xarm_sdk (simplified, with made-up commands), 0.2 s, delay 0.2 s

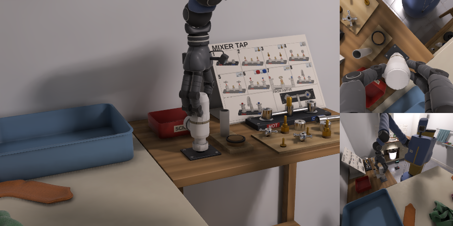R 818 -15 148, 0 0 -100, -36 93 0, 47, tips 0 -35 176, 15 34 177, -15 35 178. Base. Camera -66 778 513, 75 -58 -31, -62 -78 -5
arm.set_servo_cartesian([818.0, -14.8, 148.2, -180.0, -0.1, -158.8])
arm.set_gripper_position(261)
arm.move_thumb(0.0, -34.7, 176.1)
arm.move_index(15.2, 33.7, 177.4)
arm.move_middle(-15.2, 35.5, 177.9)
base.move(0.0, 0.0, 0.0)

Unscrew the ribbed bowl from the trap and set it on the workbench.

arm.set_servo_cartesian([820.9, -11.4, 148.8, -179.8, 0.1, -107.5])
arm.set_gripper_position(178)
arm.move_thumb(0.0, -13.2, 169.7)
arm.move_index(15.2, 17.9, 173.4)
arm.move_middle(-15.2, 17.8, 173.8)
base.move(0.1, 0.1, 0.0)
